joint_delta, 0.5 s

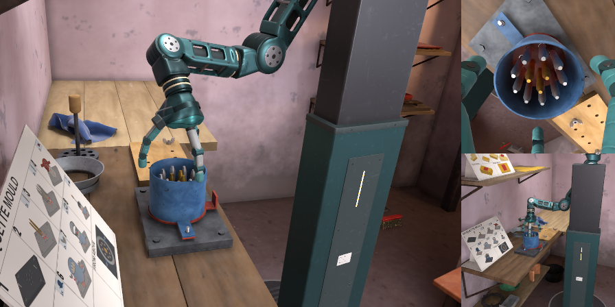R joints -95 25 74 41 -101 92, -29 424 150, -1 0 -100, 98 18 -1, 143, tips 0 -80 153, 69 40 153, -70 40 153. Torso joints 834. Base. Camera -824 740 539, 80 -45 -39, -46 -89 8

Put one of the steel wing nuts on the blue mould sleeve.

R500501508501492507498t500501500i501500500m502499500 B500500500
